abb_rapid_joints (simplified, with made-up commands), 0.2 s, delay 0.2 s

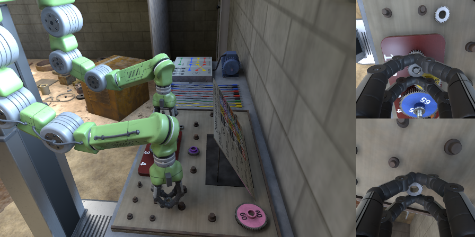R joints 7 1 52 53 129 130 106, 547 -271 49, 3 -7 -100, 94 33 0, 0, tips 20 -5 145, 18 5 145, -18 2 145, -18 -5 145. L joints -15 -13 68 57 121 147 -50, 484 92 92, -1 0 -100, 100 -9 -1, 0, tips 20 3 144, 18 -6 145, -18 -3 144, -18 3 145. Torso joints 757. Base. Camera 653 -767 656, -11 84 -53, 99 11 -4
T_ROB_R: MoveAbsJ [7.0,0.6,52.4,52.8,129.1,130.1,105.6], v10, fine, tool0;
T_ROB_R: g_MoveTo 0.0;
T_ROB_R: Set_thumb [19.8,-4.7,144.5];
T_ROB_R: Set_index [18.4,5.2,144.6];
T_ROB_R: Set_middle [-18.4,1.9,144.9];
T_ROB_R: Set_ring [-18.4,-4.6,144.6];
T_ROB_L: MoveAbsJ [-14.7,-13.1,68.4,56.6,120.7,147.0,-49.5], v10, fine, tool0;
T_ROB_L: g_MoveTo 0.0;
T_ROB_L: Set_thumb [20.0,3.2,143.6];
T_ROB_L: Set_index [18.4,-6.1,145.2];
T_ROB_L: Set_middle [-18.4,-3.1,144.4];
T_ROB_L: Set_ring [-18.4,3.4,144.7];
Set_torso [757.4];
Set_base [0.0,0.0,0.0];

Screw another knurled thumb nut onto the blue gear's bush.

T_ROB_R: MoveAbsJ [7.0,0.6,53.5,52.4,128.1,131.6,104.6], v30, fine, tool0;
T_ROB_R: Set_thumb [18.5,19.0,129.1];
T_ROB_R: Set_index [18.4,-30.0,119.2];
T_ROB_R: Set_middle [-18.4,-32.2,118.3];
T_ROB_R: Set_ring [-18.4,30.2,119.3];
T_ROB_L: MoveAbsJ [-14.7,-13.0,68.0,57.1,121.1,146.5,-49.2], v10, fine, tool0;
T_ROB_L: Set_thumb [18.7,-16.9,130.4];
T_ROB_L: Set_index [18.4,29.4,120.7];
T_ROB_L: Set_middle [-18.4,30.9,119.5];
T_ROB_L: Set_ring [-18.4,-30.5,119.7];
Set_base [-0.2,-0.1,0.0];
